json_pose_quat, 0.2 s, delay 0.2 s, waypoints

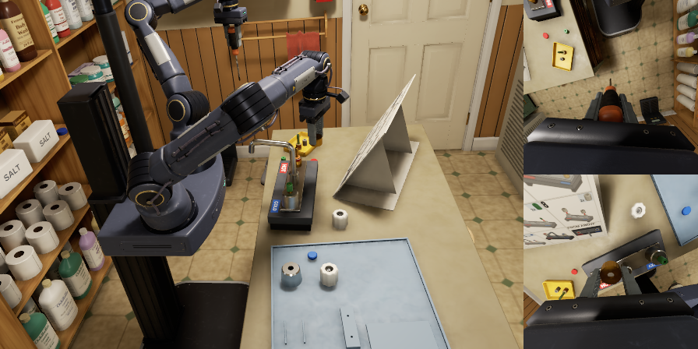R 478 64 220, 0 0 -100, -42 -91 0, 38. L 189 490 381, 0 -1 -100, -94 34 -1, 29. Base. Camera 489 -1052 867, -14 81 -57, 99 10 -10
{"right": {"position": [0.478, 0.064, 0.220], "rotation": [0.002, 0.976, -0.216, -0.001], "gripper": 0.038}, "left": {"position": [0.189, 0.490, 0.381], "rotation": [0.001, 0.576, -0.818, 0.004], "gripper": 0.029}, "base": [0.000, 0.000, 0.000]}

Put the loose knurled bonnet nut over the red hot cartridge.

{"right": {"position": [0.447, 0.105, 0.213], "rotation": [0.003, 0.993, 0.118, -0.003], "gripper": 0.000}, "left": {"rotation": [0.001, 0.579, -0.816, 0.000], "gripper": 0.000}}
